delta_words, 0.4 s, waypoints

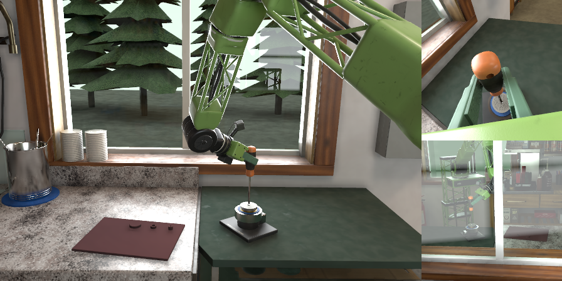R 140 337 1114, 70 50 51, 60 -4 -80, 33. Base. Camera 581, 0 24 97, 100 -1 0

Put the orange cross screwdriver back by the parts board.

R up 10 away 1 cw 1 close 33 B500500500
